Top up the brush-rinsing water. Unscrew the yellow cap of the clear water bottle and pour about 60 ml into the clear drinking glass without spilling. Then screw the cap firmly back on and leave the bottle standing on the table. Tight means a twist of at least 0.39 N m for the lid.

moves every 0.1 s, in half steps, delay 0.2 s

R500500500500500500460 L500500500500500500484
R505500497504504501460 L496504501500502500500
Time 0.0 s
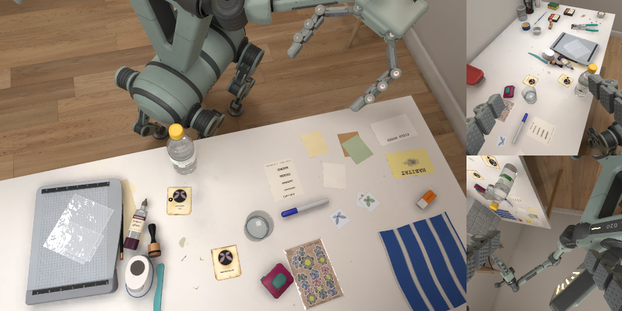C568 R407616389580558484512510599116e329643448 L537602322440560447427488568116e589629409

R510502491508510501460 L490510500500506500500
R521504483516518501500 L482522501498512502500
R533504475524526500460 L471534501497518504500
R544506465532536501461 L464548500497522506500
R554508456540548501500 L457560503495526505500
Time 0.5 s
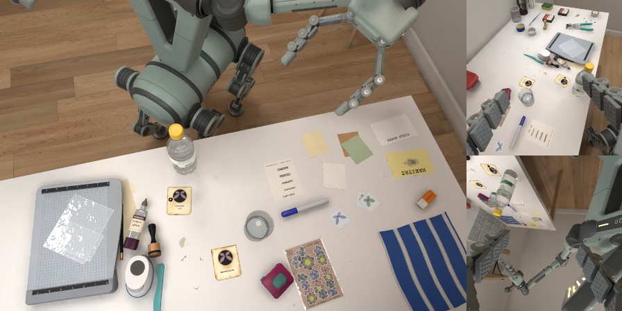C568 R411616387578560482522501598090e330641447 L534606322437559450432488573100e590632407

R563510452545554499500 L453568504495530505500
R567512449545558497500 L455574503495530505500
R568512447545562495500 L455578503495528507500
R570512447543564495500 L457578503495526507500
R570512447540566493500e547426473 L461578504495524507500
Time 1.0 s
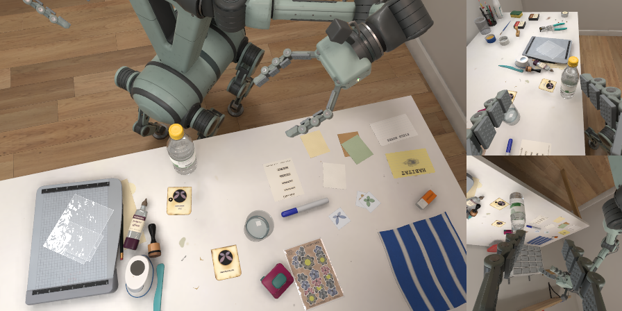C568 R427619374567570474564465569058e335628439 L522624323422553466454489588100e592644405

R568514447538566492500e553426476 L463580504495522507500
R566516448536568490500 L461580504493522507500
R568518447532568489500 L461580502493522507500
R566522448530570489500 L463580502495520507500
R563522450529570487500 L463580502495520507500
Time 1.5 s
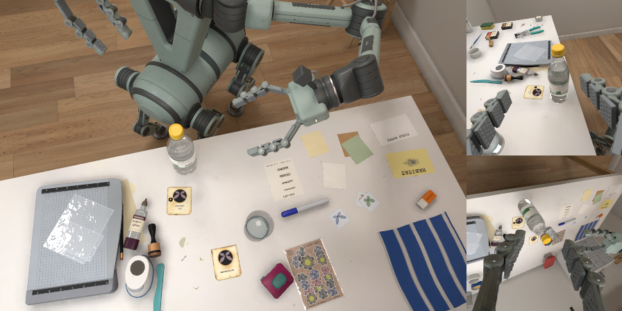C568 R446623359552578464584445502058e350608431 L510646324413545482476493597100e592652407

R559524451527570484500 L461578502493520507500
R555528452525572484500 L463576502493518507500
R552530454521572483500 L469568503495516507500
R548532457517568485500 L473556504495512505500
R539530464513560486500 L480540501495508503500
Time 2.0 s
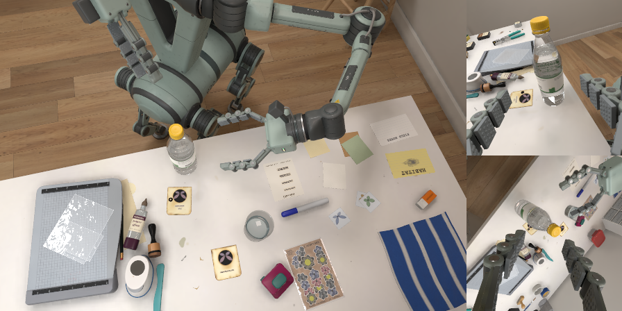C568 R463630346535583456555444438058e371592424 L500668324407537497495497600100e592655404

R531526471510552488500 L486526500497506504500
R522518479508538489500 L494514501500504502500e499508494
R513514486505526493500
R505506493501514496500 L500500500
R504502499500504498500
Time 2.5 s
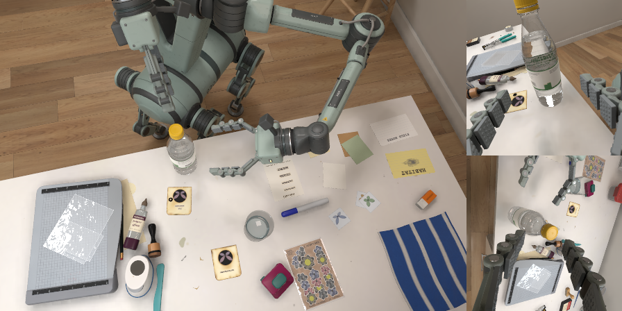C568 R471638337522585452512449415058e391585421 L495676325406534502502500600100e591657399

hold
hold
L488504500500500500490
L474510500
L457518501
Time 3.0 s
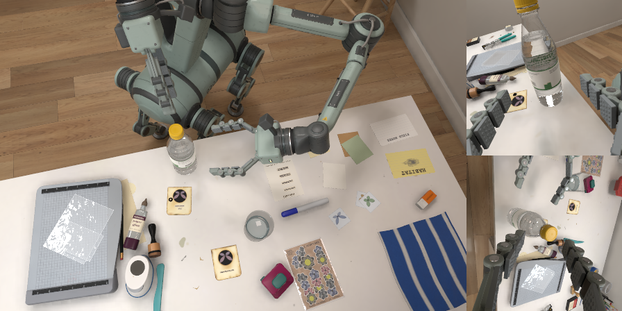C568 R472638337521585452508449414058e393584421 L495676325406534502502500600100e591657399

L443522503
L437524502
L439522502
L449518502
L459516501
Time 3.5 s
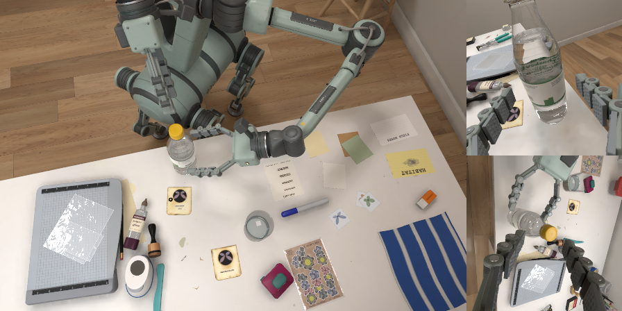C568 R472638337521585452508449414058e393584421 L481682325406534502502500600090e590656393

L474510500
L486506500
L494502501
hold
hold
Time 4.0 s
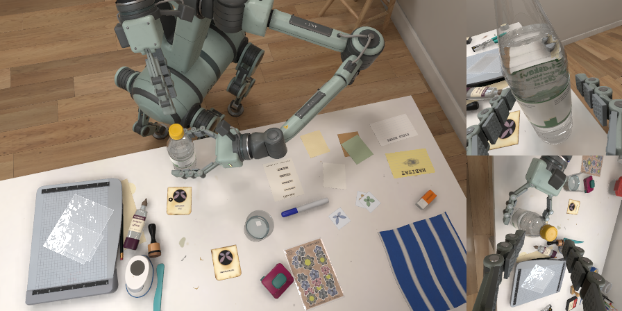C568 R472638337521585452508449414058e393584421 L473685325406534502502500600090e588655386

L500500498500500500464
hold
L500500500
hold
hold
hold
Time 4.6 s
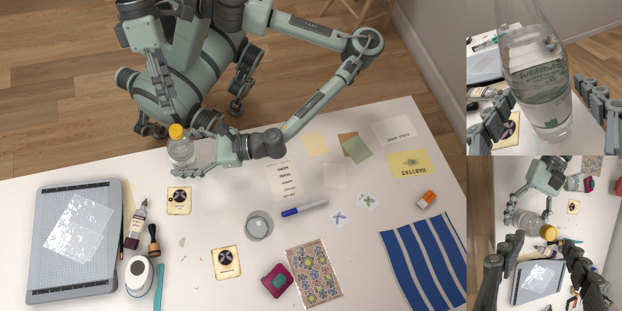C568 R472638337521585452508449414058e393584421 L472685325406534502502500600081e588655386

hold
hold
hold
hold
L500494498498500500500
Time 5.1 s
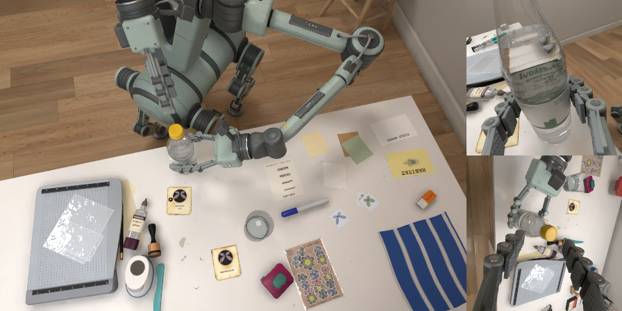C568 R472638337521585452508449414058e393584421 L472685325406534502502500600060e588655386

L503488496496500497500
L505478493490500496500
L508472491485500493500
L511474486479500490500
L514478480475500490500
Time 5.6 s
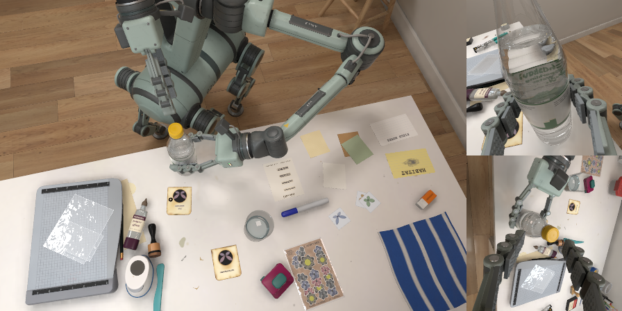C568 R472638337521585452508449414058e393584421 L473683324407535501502503600061e588655386

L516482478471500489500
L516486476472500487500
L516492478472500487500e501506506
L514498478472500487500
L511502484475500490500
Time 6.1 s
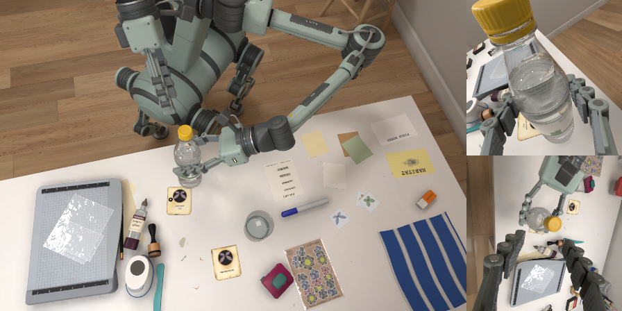C568 R472638337521585452508449414058e393584421 L477677319411544492504526596063e588654387

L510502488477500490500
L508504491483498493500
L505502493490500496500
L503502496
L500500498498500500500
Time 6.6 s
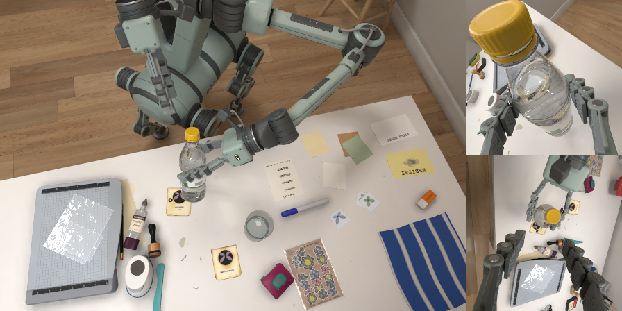C568 R472638337521585452508449414058e393584421 L480678315415550481507546588062e589655389

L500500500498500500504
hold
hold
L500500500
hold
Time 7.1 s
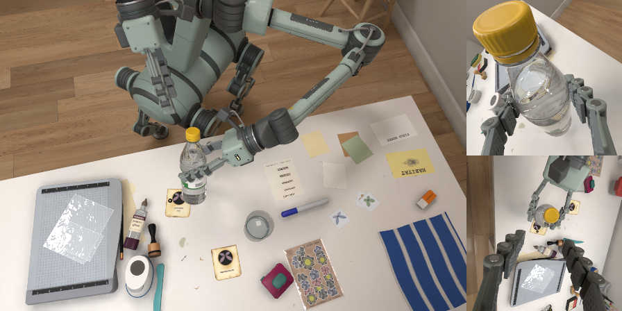C568 R472638337521585452508449414058e393584421 L480678314416550480508548587060e589655389

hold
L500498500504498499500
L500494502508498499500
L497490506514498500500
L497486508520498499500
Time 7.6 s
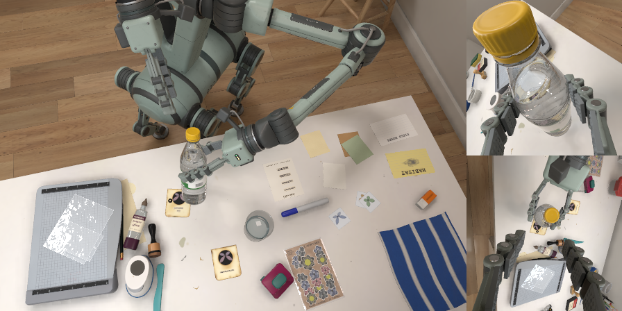C568 R472638337521585452508449414058e393584421 L480678314416550480507547588060e589655389

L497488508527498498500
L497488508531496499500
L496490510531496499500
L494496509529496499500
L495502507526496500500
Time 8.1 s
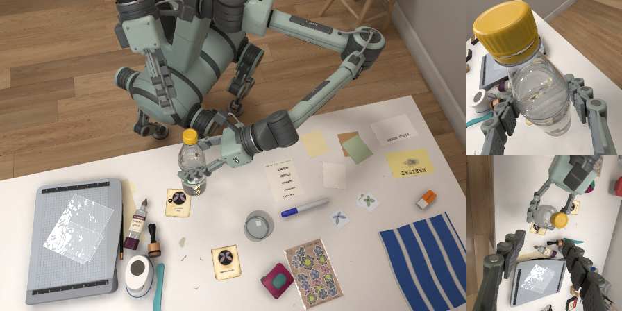C568 R472638337521585452508449414058e393584421 L479676316417554490506526596060e587654384

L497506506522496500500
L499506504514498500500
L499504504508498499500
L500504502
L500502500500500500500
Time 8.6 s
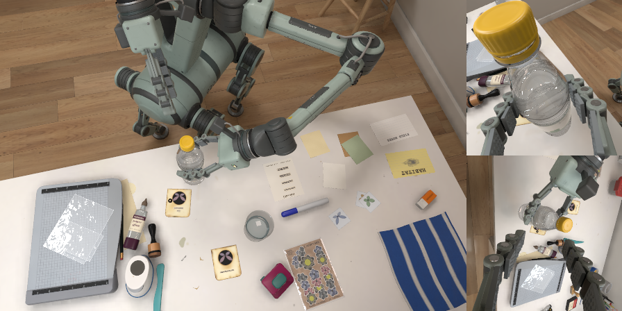C568 R472638337521585452508449414058e393584421 L478677318417556500503503600060e586653380

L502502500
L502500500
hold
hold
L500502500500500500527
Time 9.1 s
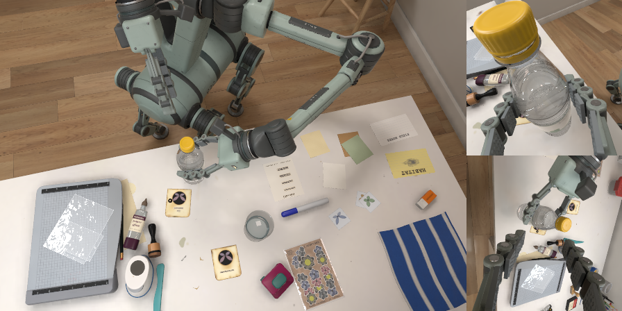C568 R472638337521585452508449414058e393584421 L478678318417556501502502600060e586653381

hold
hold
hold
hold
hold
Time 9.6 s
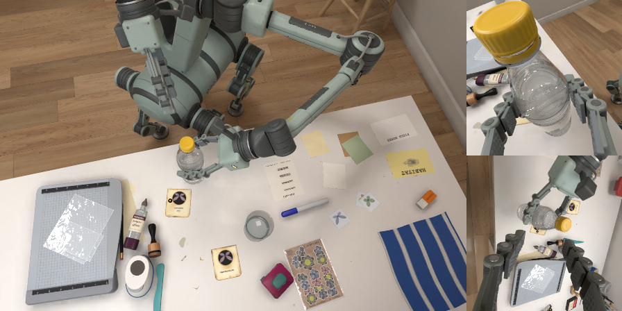C568 R472638337521585452508449414058e393584421 L478678318417556500502502600060e586653381

hold
hold
hold
hold
hold
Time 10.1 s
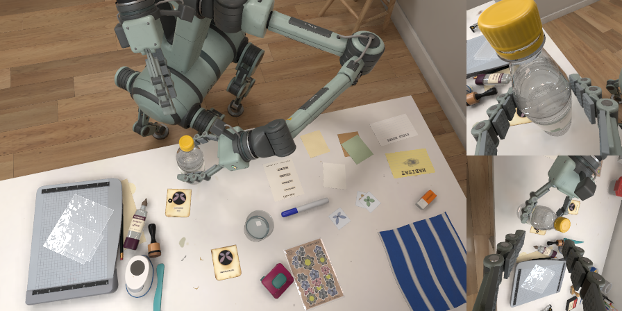C568 R472638337521585452508449414058e393584421 L478678318417556501502502600081e586653381

hold
L500502500
L500506500501500504500
L500512500502500512500
L502518500503500519500
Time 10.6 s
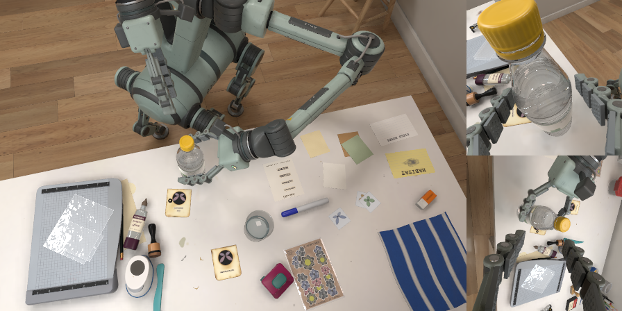C568 R472638337521585452508449414058e393584421 L478678318417555501502502600088e586653381

L504522499502500523500
L502522498502500523500
L502520498501500520500
L502514498500500514500
L502508500501500506500
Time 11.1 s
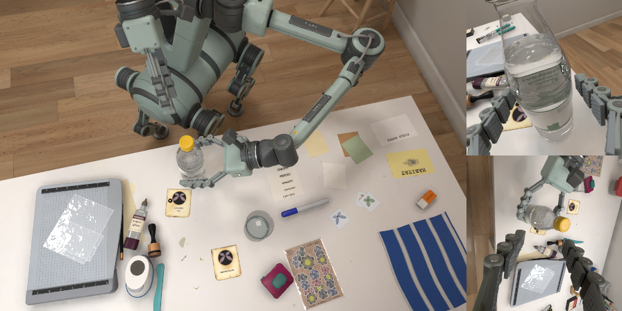C568 R472638337521585452508449414058e393584421 L478683318408539502502500600088e587654384

hold
L500500500
L500500500500500500500
hold
L500500500
hold
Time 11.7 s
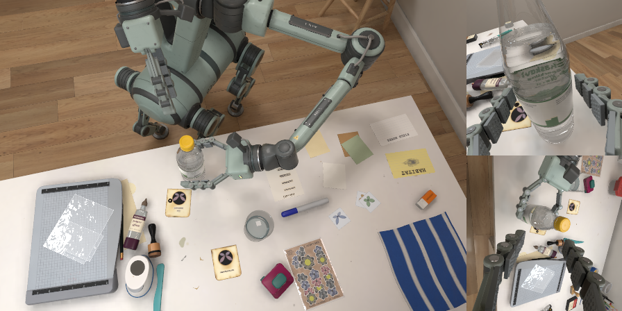C568 R472638337521585452508449414058e393584421 L479685318406534502502500600088e587654384

L498500502
hold
L500500502
L500500502500500500466
hold
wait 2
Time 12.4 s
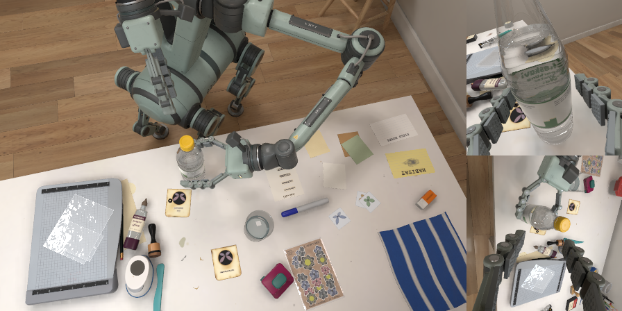C568 R472638337521585452508449414058e393584421 L479685318406534502502500600088e587654384

hold
hold
hold
hold
hold
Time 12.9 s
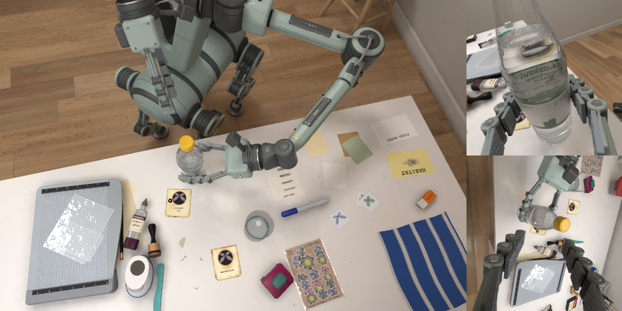C568 R472638337521585452508449414058e393584421 L479685318406534502502500600061e587654384

hold
L500494500498500500500
L500488498496500499500
L500478498490500496500e499510506
L501472496485500493500e505506509
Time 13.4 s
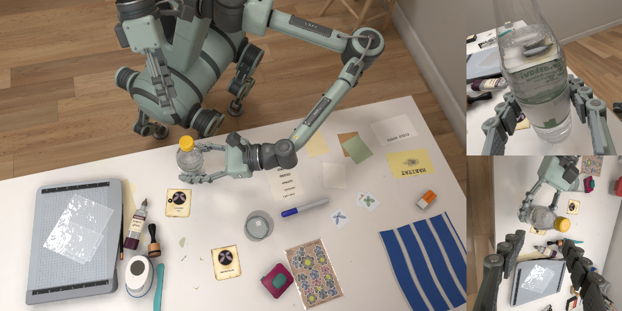C568 R472638337521585452508449414058e393584421 L479685318406534502502500600060e587654384

L503470494479500492500
L503474494475500490500
L503480492473500489500
L503486492471500489500
L503492492472500487500
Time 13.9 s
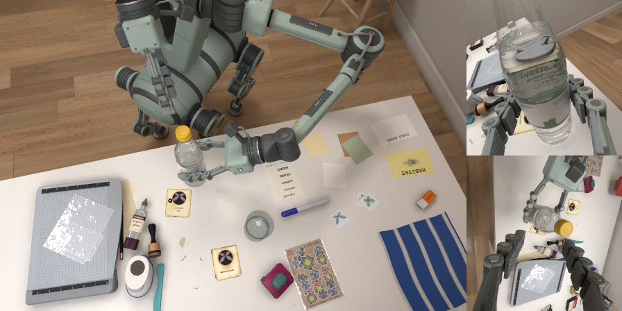C568 R472638337521585452508449414058e393584421 L479679317409541496503516599060e588655386

L503496492474500487500
L503500494475500490500
L503500496479500492500
L503500496485500493500
L502502498490500496500
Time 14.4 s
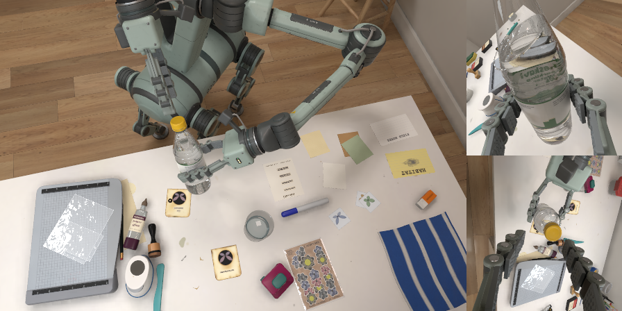C568 R472638337521585452508449414058e393584421 L480677315414548484506541591060e588654388

hold
hold
hold
R501508496500500500490
R504516490
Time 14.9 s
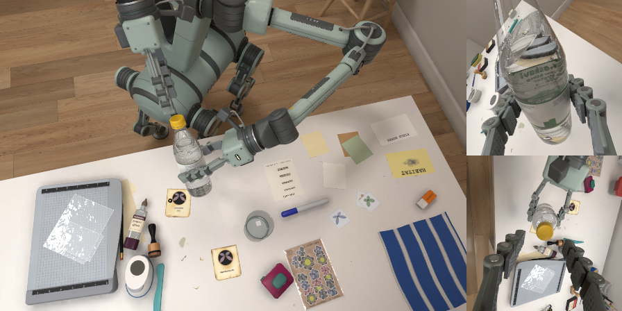C568 R472638337521585452509449414058e393584421 L480678314415549480507548588060e589654390

R509526485
R509530483
R509530483
R507524485
R504518490
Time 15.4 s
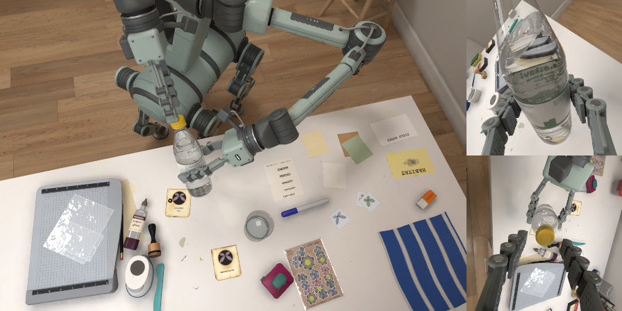C568 R473643334521585452509449414048e395586418 L480678314415550480507548588060e589654389

R503510494
L500496500498500498500
hold
R500498502500500500472 L500498500500500500500
R500500502
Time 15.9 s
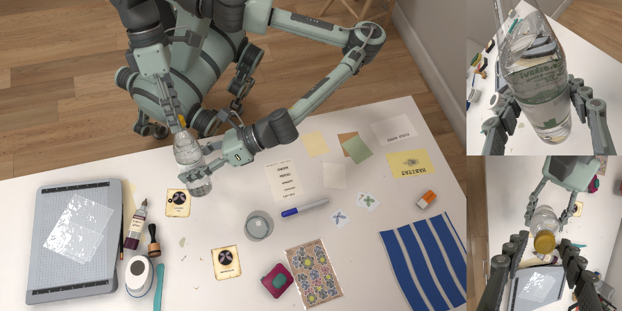C568 R475648331521585452509449414048e397587415 L480678314416550480508548587060e589654389

R500500500
hold
hold
hold
hold
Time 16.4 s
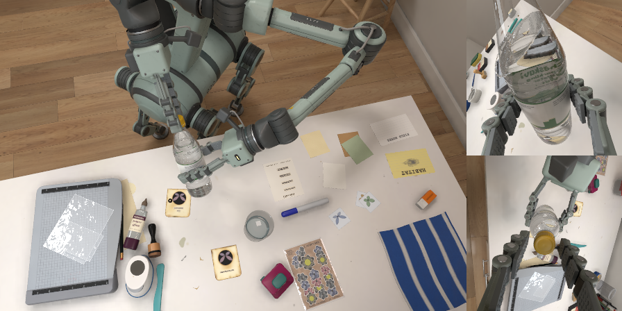C568 R474648331521585452509449414042e397587415 L480678314416550480508548587060e589654389

hold
hold
hold
hold
hold
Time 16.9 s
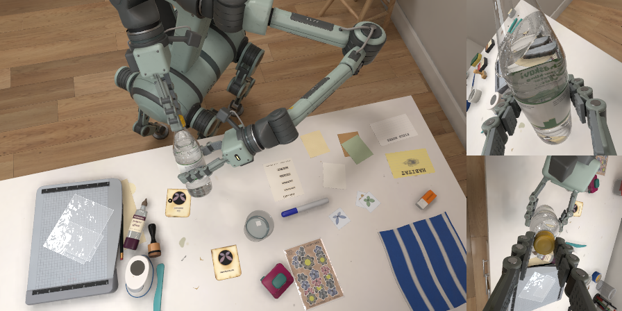C568 R475648331521585452509449414030e397587415 L480678314416550480508548587060e589654389

R500500500495488507500
R500500500491472517500
R500500502487450528500
R498500502483434540500
R498500502480418547500
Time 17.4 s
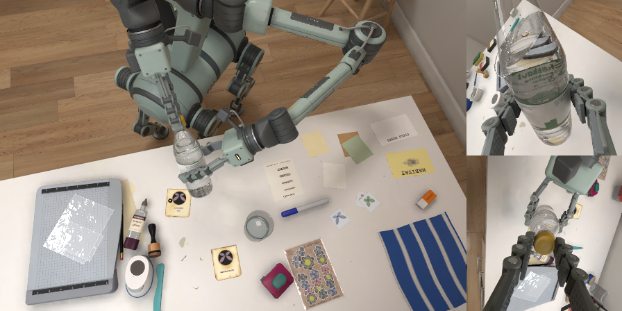C568 R475648331522585451519448417029e396588415 L480678314416549478506549587060e589654390

R500500500477410553500
R500500500477408553500
R500500502477408553500
R500500502477408553500e490516488
R500500502477408553500
